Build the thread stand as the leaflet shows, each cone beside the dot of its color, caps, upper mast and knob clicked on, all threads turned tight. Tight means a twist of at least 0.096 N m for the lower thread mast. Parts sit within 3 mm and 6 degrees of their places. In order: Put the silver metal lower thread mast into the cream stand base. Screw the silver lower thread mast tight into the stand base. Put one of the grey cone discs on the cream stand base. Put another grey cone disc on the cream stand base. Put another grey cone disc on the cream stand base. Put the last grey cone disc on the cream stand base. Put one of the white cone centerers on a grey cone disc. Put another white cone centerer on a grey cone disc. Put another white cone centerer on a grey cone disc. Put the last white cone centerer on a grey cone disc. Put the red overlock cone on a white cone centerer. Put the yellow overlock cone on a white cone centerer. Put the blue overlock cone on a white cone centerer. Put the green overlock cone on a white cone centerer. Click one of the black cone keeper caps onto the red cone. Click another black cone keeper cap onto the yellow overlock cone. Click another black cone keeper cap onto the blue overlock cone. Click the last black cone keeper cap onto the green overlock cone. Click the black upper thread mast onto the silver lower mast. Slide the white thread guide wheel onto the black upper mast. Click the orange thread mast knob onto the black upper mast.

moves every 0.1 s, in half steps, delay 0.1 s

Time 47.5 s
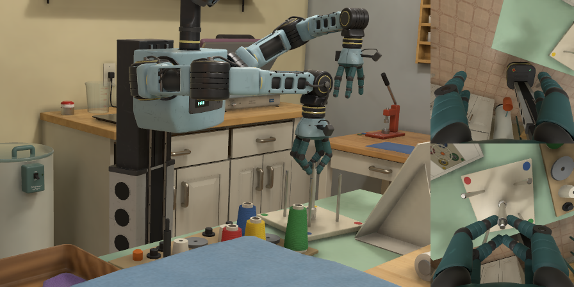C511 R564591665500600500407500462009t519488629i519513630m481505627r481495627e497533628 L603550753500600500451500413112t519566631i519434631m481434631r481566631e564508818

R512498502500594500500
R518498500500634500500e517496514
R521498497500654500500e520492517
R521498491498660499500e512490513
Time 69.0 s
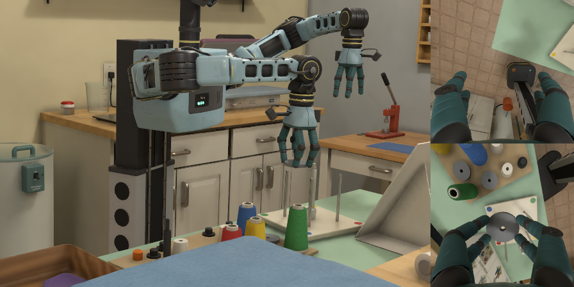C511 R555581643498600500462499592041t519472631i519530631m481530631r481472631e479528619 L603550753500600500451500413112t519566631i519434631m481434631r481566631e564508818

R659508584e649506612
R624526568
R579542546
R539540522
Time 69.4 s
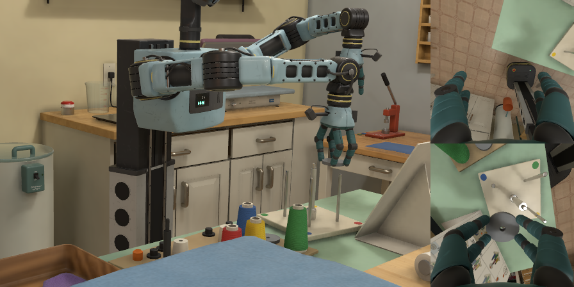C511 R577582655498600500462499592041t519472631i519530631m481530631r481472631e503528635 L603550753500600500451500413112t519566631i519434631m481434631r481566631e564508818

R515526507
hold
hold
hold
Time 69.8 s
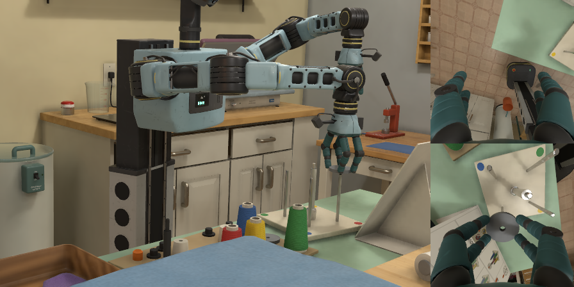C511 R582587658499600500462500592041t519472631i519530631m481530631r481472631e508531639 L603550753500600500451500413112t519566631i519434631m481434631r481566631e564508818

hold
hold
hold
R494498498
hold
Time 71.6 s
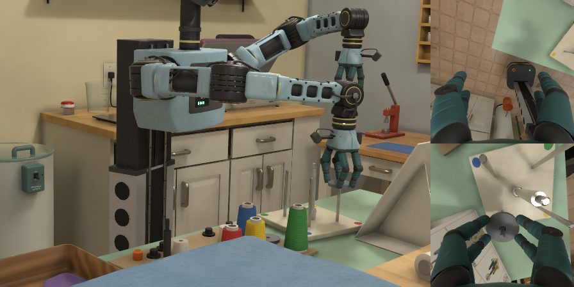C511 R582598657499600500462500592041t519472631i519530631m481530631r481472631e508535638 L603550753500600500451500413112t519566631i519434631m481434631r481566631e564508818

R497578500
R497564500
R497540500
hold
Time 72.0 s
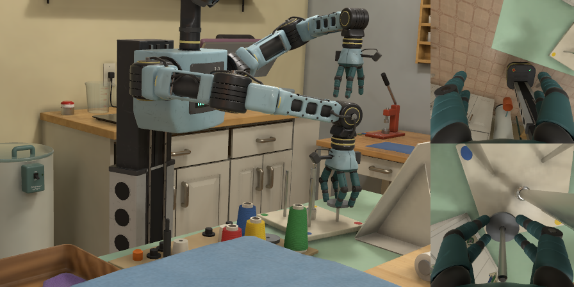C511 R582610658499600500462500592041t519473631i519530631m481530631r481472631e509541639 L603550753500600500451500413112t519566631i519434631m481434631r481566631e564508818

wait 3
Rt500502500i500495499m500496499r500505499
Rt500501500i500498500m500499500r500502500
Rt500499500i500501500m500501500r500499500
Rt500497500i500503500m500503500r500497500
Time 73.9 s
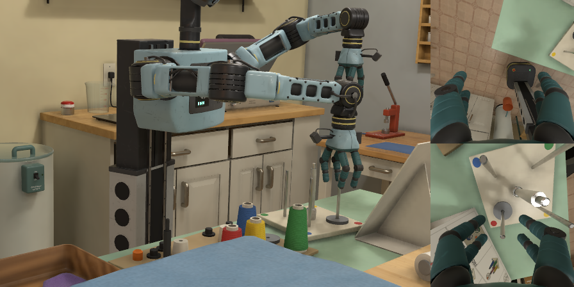C511 R582594657500600500462501592054t519465631i519535631m481535631r481465631e507535638 L603550753500600500451500413112t519566631i519434631m481434631r481566631e564508818

R421400444502516501500
R392434420502522501500
R371464404502526501500e381486415
R359490397500528503500e367500419
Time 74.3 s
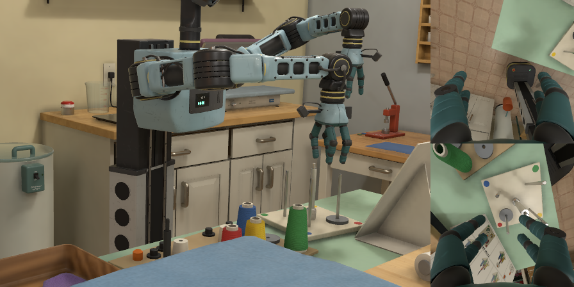C511 R570579649501600500469500595054t519465631i519535631m481535631r481465631e498527630 L603550753500600500451500413112t519566631i519434631m481434631r481566631e564508818

R353504395500530503500e356508428
R352514396500530503500e353518441
R360524400502530501500e359520457
R382552419500524503500
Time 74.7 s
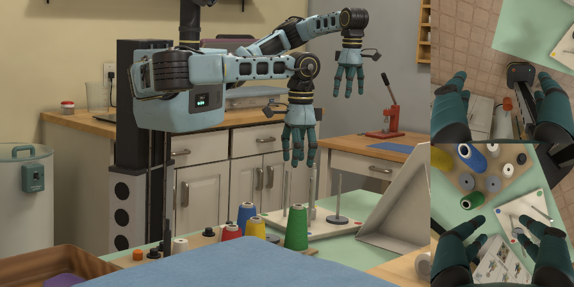C511 R549579633501600500485501599054t519465631i519535631m481535631r481465631e476527618 L603550753500600500451500413112t519566631i519434631m481434631r481566631e564508818

R413584439500518503500
R444608464
R471618481500506503500
R487618494
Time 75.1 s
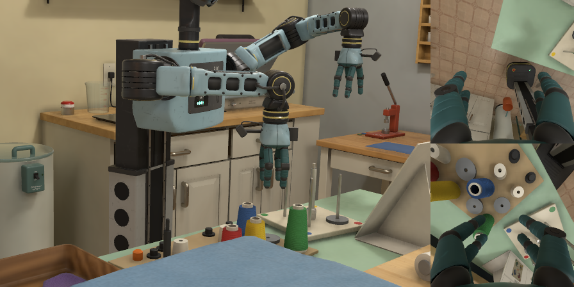C511 R536591623500600500494500600054t519465631i519535631m481535631r481465631e460532614 L602550753500600500451500413112t519566631i519434631m481434631r481566631e564508818

R493616499
R496604502
R496588502
R496558502
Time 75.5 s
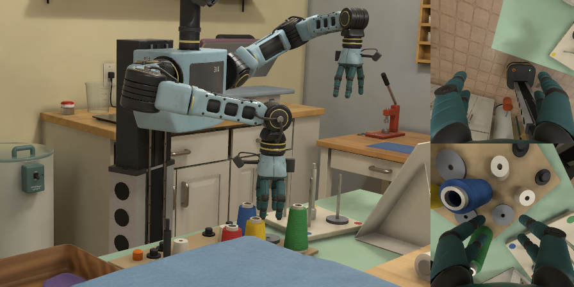C511 R535607622499600500495500600054t519465631i519535631m481535631r481465631e460538614 L603550753500600500451500413112t519566631i519434631m481434631r481566631e564508818

hold
hold
hold
hold
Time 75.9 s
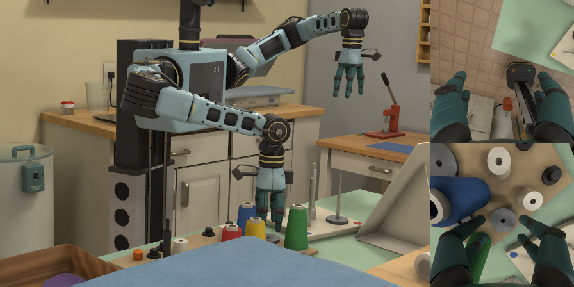C511 R534614622500600500495500600054t519465631i519535631m481535631r481465631e461540614 L603550753500600500451500413112t519566631i519434631m481434631r481566631e564508818

hold
hold
R500498503
Re506492500
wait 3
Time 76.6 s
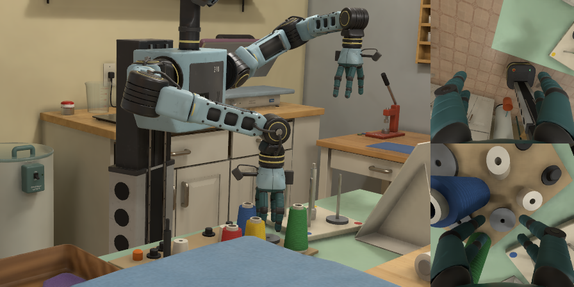C511 R535614623500600500495500600054t519465631i519535631m481535631r481465631e461540614 L603550753500600500451500413112t519566631i519434631m481434631r481566631e564508818

R499500502
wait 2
R499518502
R499536502
R499550502
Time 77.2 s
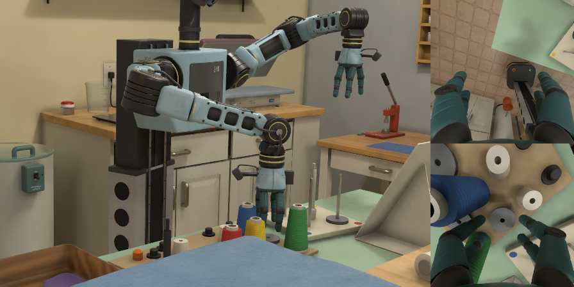C511 R535615623500600500495500600054t519465631i519535631m481535631r481465631e461540614 L603550753500600500451500413112t519566631i519434631m481434631r481566631e564508818

R499552502
R499538502
hold
hold
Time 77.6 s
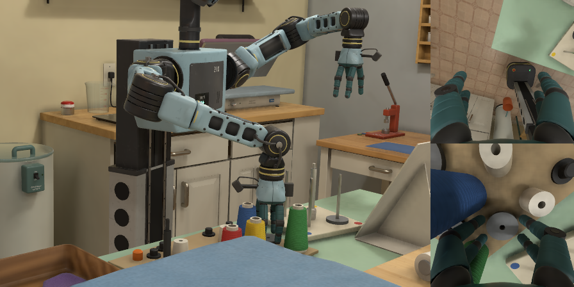C511 R535622623499600500495500600054t519465631i519535631m481535631r481465631e463542614 L603550753500600500451500413112t519566631i519434631m481434631r481566631e564508818

hold
hold
Ri500501500
Rt500505500i500495500m500495500r500505500
hold
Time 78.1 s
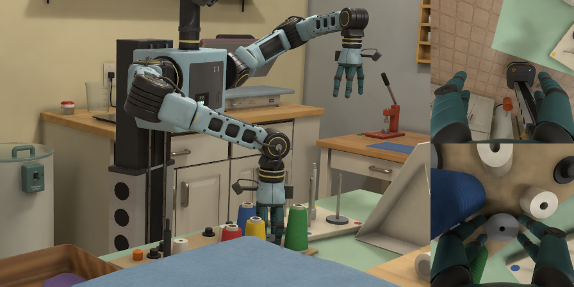C511 R535623623500600500495500600053t519465631i519535631m481535631r481465631e463543614 L603550753500600500451500413112t519566631i519434631m481434631r481566631e564508818

Rt500505500
Rt500505500i500495500m500495500r500505500
Rt500505500i500495500m500495500r500505500
Rt500505500i500495500m500495500r500505500
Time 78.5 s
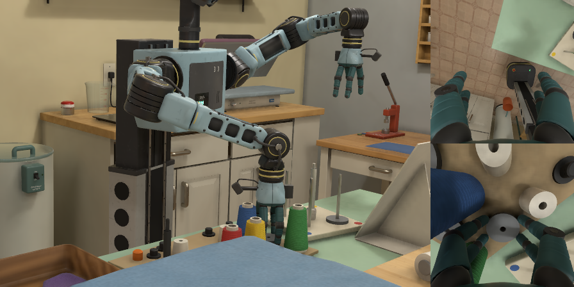C511 R535623623500600500495500600045t519472631i519533631m481532631r481468631e463543614 L603550753500600500451500413112t519566631i519434631m481434631r481566631e564508818

Rt500499500i500495500m500499500r500505500
Rr500505500
Ri500499500r500505500
Rr500506500
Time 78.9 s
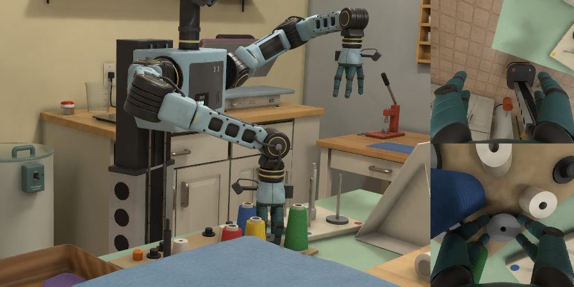C511 R535623623500600500495500600044t519472631i519532632m481532631r481470632e463543614 L603550753500600500451500413112t519566631i519434631m481434631r481566631e564508818

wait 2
Ri500499499r500506499
hold
Rm500499500r500506499
Ri500499500r500502500
Rt500504499i500494499m500493499r500507498
Ri500493499r500508498
hold
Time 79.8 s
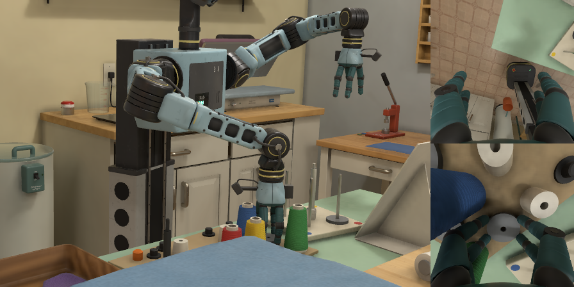C511 R535623623500600500495500600043t519472631i519531631m481532631r481472631e463543614 L603550753500600500451500413112t519566631i519434631m481434631r481566631e564508818

R497504500500500500500t500503500m500493499
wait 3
R497498500
R497492500
R497472500
R497446500
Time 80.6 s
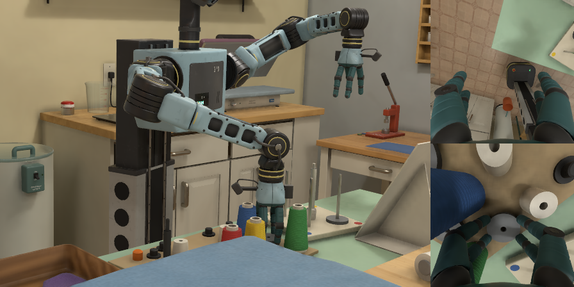C511 R535623623500600500495500600041t519474631i519531631m481531631r481473631e463543614 L603550753500600500451500413112t519566631i519434631m481434631r481566631e564508818

R497410500
R499382502
R502364504
R505358512500498500500e499456502
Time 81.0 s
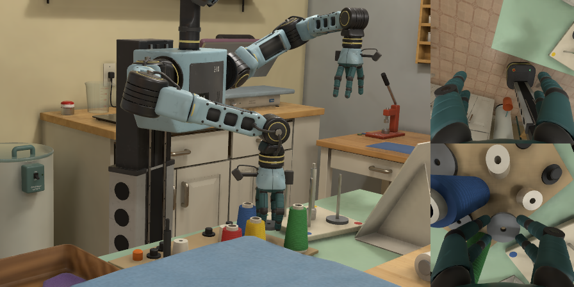C511 R535614623500600500495500600041t519474631i519531631m481531631r481473631e460540614 L603550753500600500451500413112t519566631i519434631m481434631r481566631e564508818

R520364535502490501500
R537376565502484501500
R558400599500474503500
R575426626499468502500
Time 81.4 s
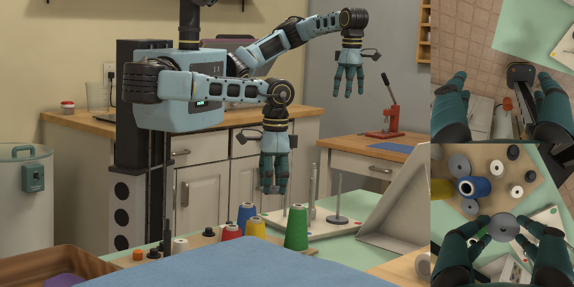C511 R537591627501600500491500600041t519474631i519531631m481531631r481473631e461533614 L602550753500600500451500413112t519566631i519434631m481434631r481566631e564508818

R586450643500464500500e625468538
R591466653500462500500e631470550
R591472655501460498500e635474564
R591480655501460498500e633484575
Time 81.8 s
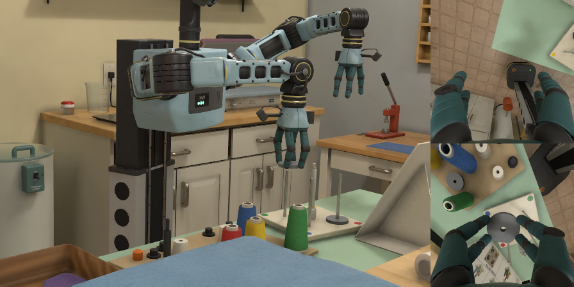C511 R548582644500600499477500597041t519474631i519531631m481531631r481473631e479528619 L603550753500600500451500413112t519566631i519434631m481434631r481566631e564508818

R586494649501462498500e623492583
R578516637501466498500e609502584
R557538600501474498500
R534552562
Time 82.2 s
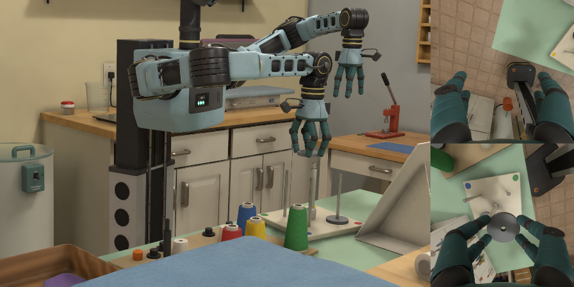C511 R564580670499600499455500589041t519474631i519531631m481531631r481473631e498526631 L603550753500600500451500413112t519566631i519434631m481434631r481566631e564508818

R514544527503492497500
hold
R499512502
hold
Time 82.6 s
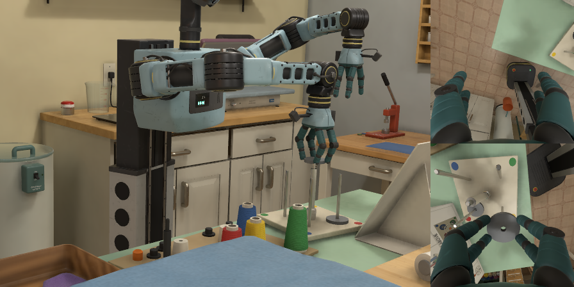C511 R569586678500600500449500586041t519474631i519531631m481531631r481473631e504529635 L603550753500600500451500413112t519566631i519434631m481434631r481566631e564508818

hold
hold
R498506496
R498514493
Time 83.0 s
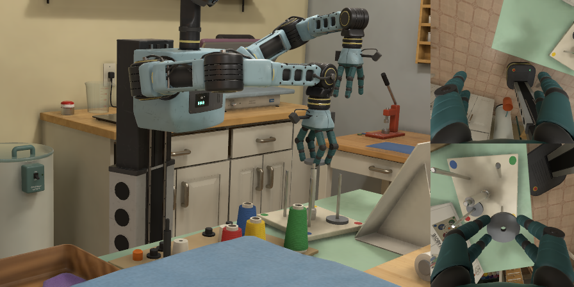C511 R569587678500600500449500586041t519474631i519531631m481531631r481473631e504529635 L603550753500600500451500413112t519566631i519434631m481434631r481566631e564508818

R498528493
R498542496
R498560499
R497576500
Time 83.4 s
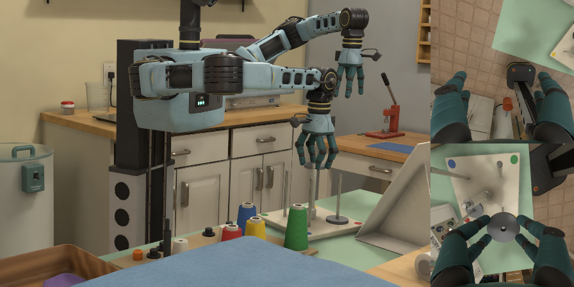C511 R569591677500600500449500586041t519474631i519531631m481531631r481473631e504531635 L603550753500600500451500413112t519566631i519434631m481434631r481566631e564508818

R497588500
R496592499e509540505
R496582499e506536505
R496566499e508524506
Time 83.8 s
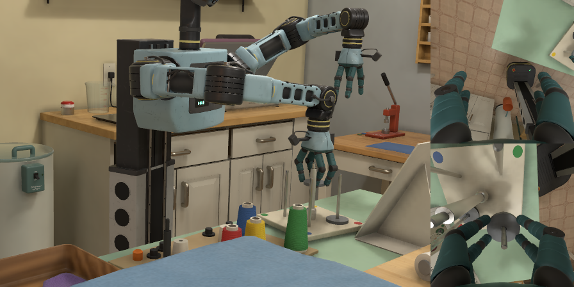C511 R569603677500600500449500586041t519474631i519531631m481531631r481473631e505537635 L603550753500600500451500413112t519566631i519434631m481434631r481566631e564508818

R496542499e505518504 Le503504497
hold
hold
R497502500
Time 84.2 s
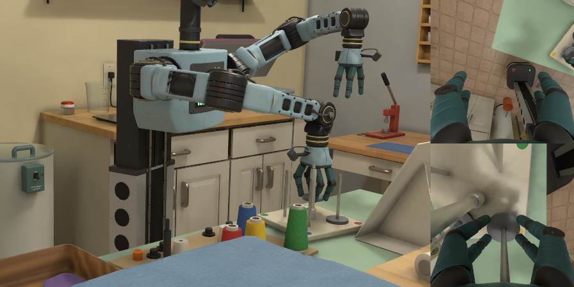C511 R569612677500600500449500586041t519474631i519531631m481531631r481473631e506540636 L603550753500600500451500413112t519566631i519434631m481434631r481566631e564508818

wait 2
Ri500495500m500496500r500504500
Rt500501500i500498500m500499500r500501500
Rt500499500i500501500m500501500r500499500
Rt500497500i500503500m500503500r500497500
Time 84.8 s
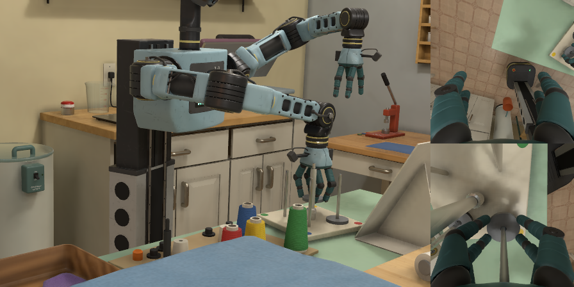C511 R569612677500600500449500586041t519473631i519531631m481531631r481473631e506540636 L603550753500600500451500413112t519566631i519434631m481434631r481566631e564508818

Rt500495500i500505500m500505500r500495500
Rt500492500i500506500m500506500r500493500
Rt500494500i500502500m500501500r500495500
hold
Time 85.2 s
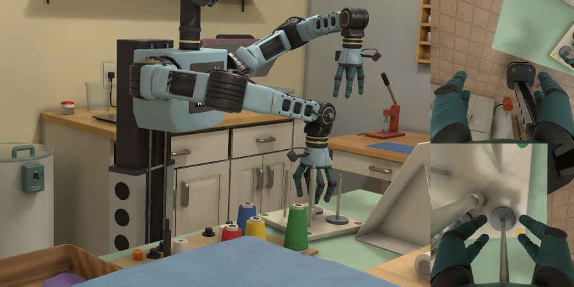C511 R569612677500600500449500586053t519467631i519536631m481536631r481467631e506540636 L603550753500600500451500413112t519566631i519434631m481434631r481566631e564508818

R497494497
R497472497
R497444500
R497406500
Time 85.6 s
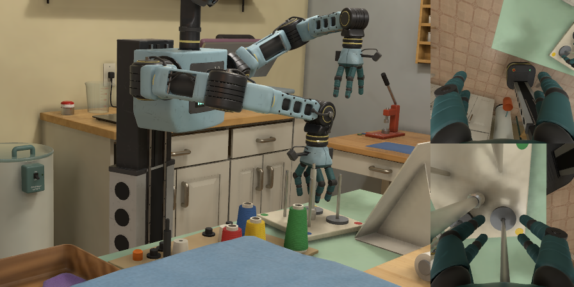C511 R569610677500600500449500586055t519465631i519536631m481535631r481466631e506540636 L603550753500600500451500413112t519566631i519434631m481434631r481566631e564508818

R497376500
R495358496e493438499
R492354485499502502500e488436498
R477374449499508502500e468446479
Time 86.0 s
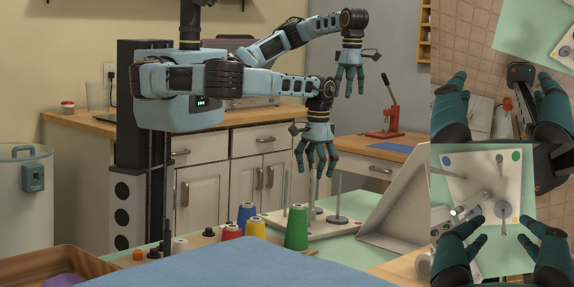C511 R569595677501600500449500586055t519465631i519536631m481535631r481465631e504533635 L603550753500600500451500413112t519566631i519434631m481434631r481566631e564508818

R461404410500514503500e442462457
R444452371502520501500e418484436
R433492347502522501500e405504430
R428522334500524500500e398518432
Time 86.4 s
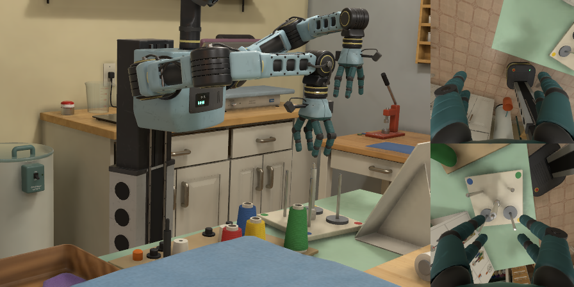C511 R565578667500600500454500589055t519465631i519536631m481535631r481465631e497526629 L603550753500600500451500413112t519566631i519434631m481434631r481566631e564508818

R426540330499526502500e394526439
R426546327499526502500e396528449
R424550329499528502500e403528460
R426550327499528502500e411528469
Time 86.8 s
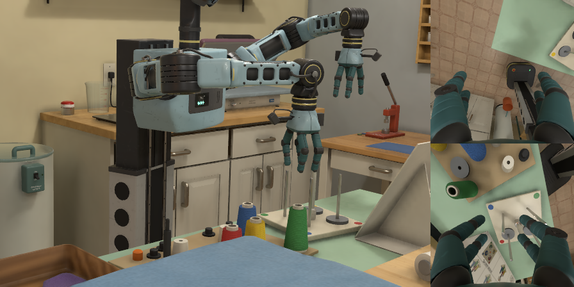C511 R553584637501600501467499595055t519465631i519536631m481535631r481465631e480529619 L603550753500600500451500413112t519566631i519434631m481434631r481566631e564508818

R424552329499526502500e420530477
R428560337499524502500e435526484
R434574352499522502500
R448596388497518500500
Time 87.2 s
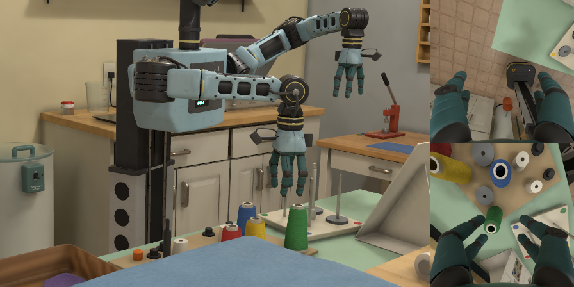C511 R542592612500600501481499598055t519465631i519536631m481535631r481465631e466533615 L603550753500600500451500413112t519566631i519434631m481434631r481566631e564508818

R465610423497512500500
R480610459
R489596483
R495566496
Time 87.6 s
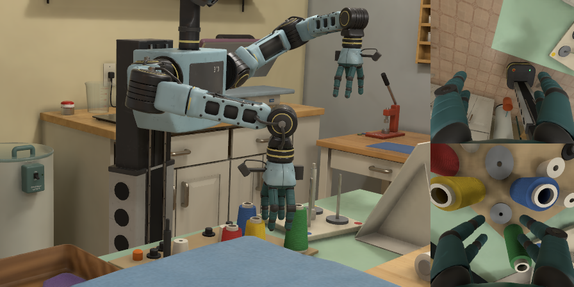C511 R537608599500600501487499599055t519465631i519536631m481535631r481465631e463538614 L603550753500600500451500413112t519566631i519434631m481434631r481566631e564508818

R497536500
hold
hold
hold
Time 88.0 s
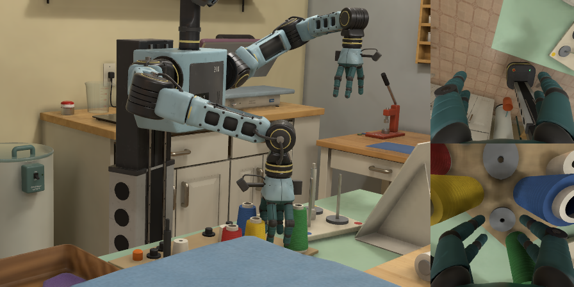C511 R537614599500600500488500599055t519465631i519536631m481535631r481465631e463541614 L603550753500600500451500413112t519566631i519434631m481434631r481566631e564508818

hold
R499518502
R499534502
R499550502
R499552502
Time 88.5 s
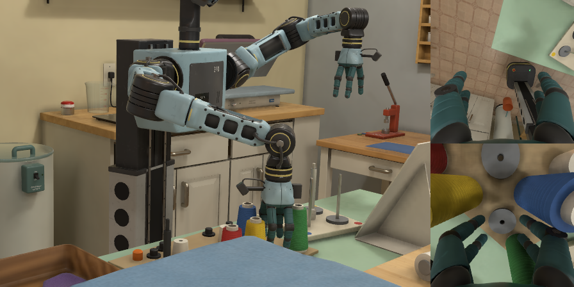C511 R537617599500600500488500599055t519465631i519536631m481535631r481465631e464542614 L603550753500600500451500413112t519566631i519434631m481434631r481566631e564508818

R499538502
hold
hold
R496502502
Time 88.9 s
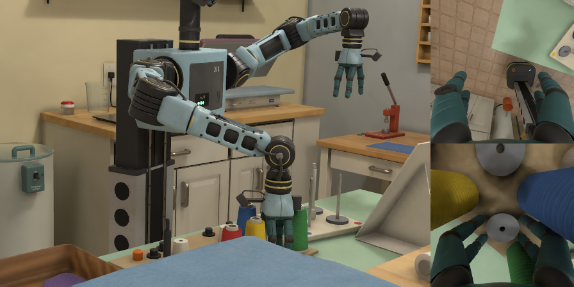C511 R537623599500600500488500599055t519465631i519536631m481535631r481465631e465544614 L603550753500600500451500413112t519566631i519434631m481434631r481566631e564508818

hold
hold
Rt500505500i500495500m500495500r500505500
hold
R497504500t500505500i500495500
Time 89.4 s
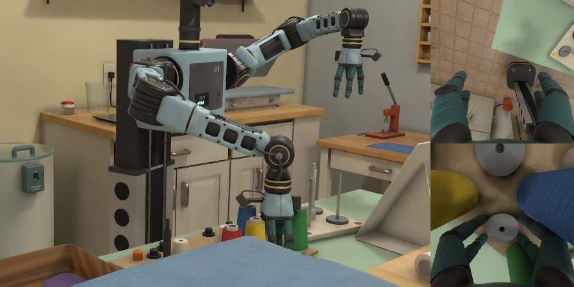C511 R537623599500600500488500599051t519467631i519534631m481534631r481466631e465544614 L603550753500600500451500413112t519566631i519434631m481434631r481566631e564508818

Rt500505500i500495500m500495500r500505500
Rt500505500i500495500r500505500
Rt500505500m500495500
Rt500505500i500495500m500495500r500505500
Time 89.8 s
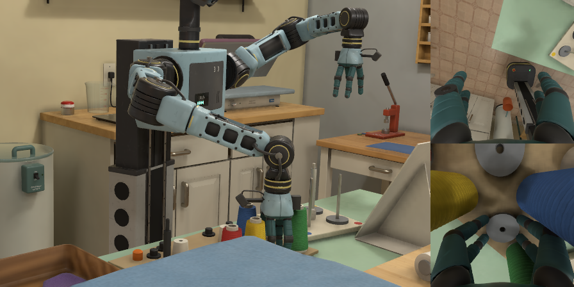C511 R537623599500600500488500599042t519472631i519530631m481532631r481469631e465545614 L603550753500600500451500413112t519566631i519434631m481434631r481566631e564508818

Rt499500500i500499500m500495500r500505500
R499504502m500499500r500505500
Rt500502500i500498500m500498500r500502500
Rt500506499i500493499m500493499r500507499
hold
Rm500492499
Rt500504499i500493499
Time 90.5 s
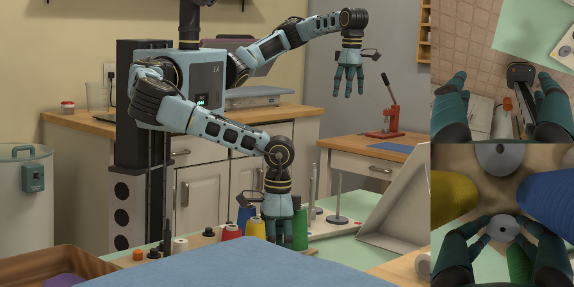C511 R537623599500600500488500599041t518473631i519530631m481531631r481471631e465545614 L602550753500600500451500413112t519566631i519434631m481434631r481566631e564508818

Rm500493499
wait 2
R499496502
R497490500
R497466500
R497438500
R499400502
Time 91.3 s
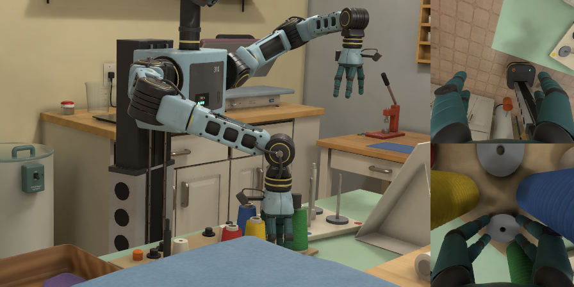C511 R537621599500600500488500599040t519473631i519529631m481530631r481472631e465544614 L603550753500600500451500413112t519566631i519434631m481434631r481566631e564508818

R500372506
R507358519500496500500
R519358540500492500500e509452502
R539378575500480500500
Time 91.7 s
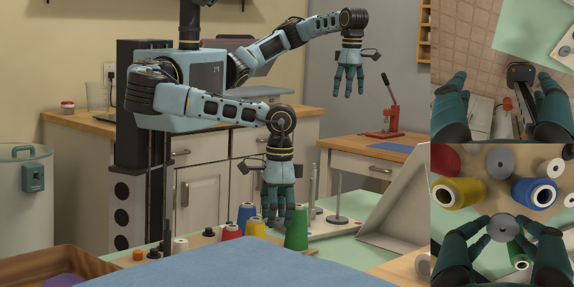C511 R537602600501600500487500599040t519473631i519529631m481530631r481472631e462539614 L602550753500600500451500413112t519566631i519434631m481434631r481566631e564508818

R559402610500472503500
R576434640500464503500
R586458656500460503500
R588474663500458500500e604484532
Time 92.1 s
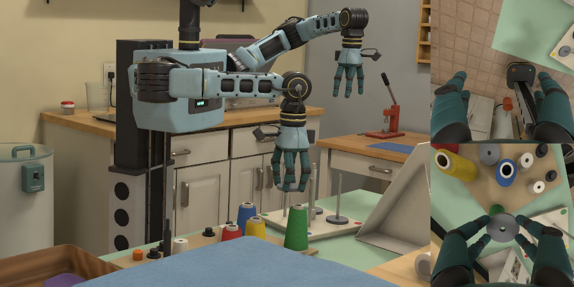C511 R546587616500600500473500596040t519473631i519529631m481530631r481472631e468533615 L602550753500600500451500413112t519566631i519434631m481434631r481566631e564509818

R585484660501458498500e607484541
R568498633501464498500
R548510598501474498500
R528512557
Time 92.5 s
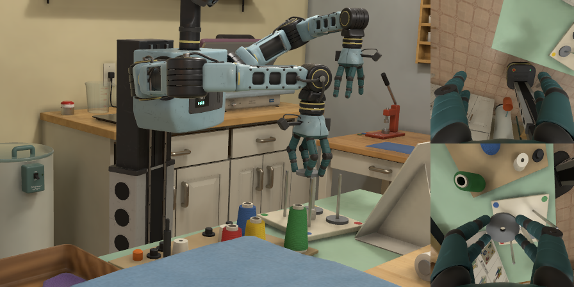C511 R559585639500600499453501588040t519473631i519529631m481530631r481472631e483531620 L603550753500600500451500413112t519566631i519434631m481434631r481566631e564508818

hold
hold
hold
R497500500
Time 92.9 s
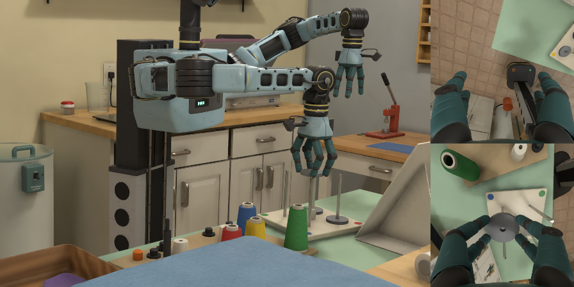C511 R562587644500600500449500586040t519473631i519529631m481530631r481472631e488531623 L603550753500600500451500413112t519566631i519434631m481434631r481566631e564508818

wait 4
R496500499
hold
hold
hold
R498506499
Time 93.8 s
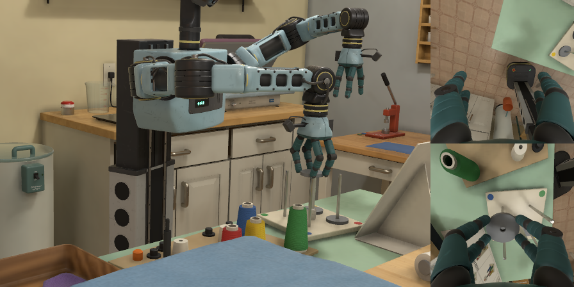C511 R562587644500600500449500586040t519473631i519529631m481530631r481472631e488532622 L603550753500600500451500413112t519566631i519434631m481434631r481566631e564508818

R497516497
R497530497
R497544497
R497562500
